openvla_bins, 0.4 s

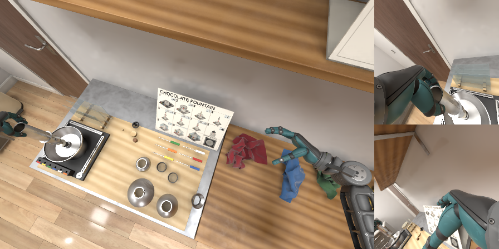R 308 77 572, -94 14 31, -2 -93 36, 96, tips 15 -12 123, 21 106 124, 4 106 125, -13 107 122. L -682 16 656, 0 37 93, 42 84 -34, 40, tips 15 -17 124, 23 -71 125, 7 -73 125, -11 -44 55. Base. Head 0 68. Camera 984, 0 -37 -93

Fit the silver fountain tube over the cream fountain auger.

128 128 128 128 128 128 255 128 128 128 128 128 128 128 128 128 128 128 128 128 133 140 128 128 128 66 128 128 128 128 128 128 128 128 128 128 128 128 128 128 128 128 128
